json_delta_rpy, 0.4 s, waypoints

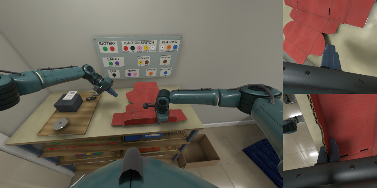R 435 -135 32, 1 0 -100, 100 1 1, 3. L 592 127 132, 0 -57 -82, 0 82 -57, 0. Base. Camera 113 -6 553, 75 -6 -66, -7 -100 0

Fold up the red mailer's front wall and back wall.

{"right": {"position": {"x": 0.3, "y": -0.5, "z": -0.4}, "rotation": {"roll": -0.4, "pitch": 0.5, "yaw": 0.0}, "grip": 0.00}, "left": {"position": {"x": -8.9, "y": -2.6, "z": -12.5}}}
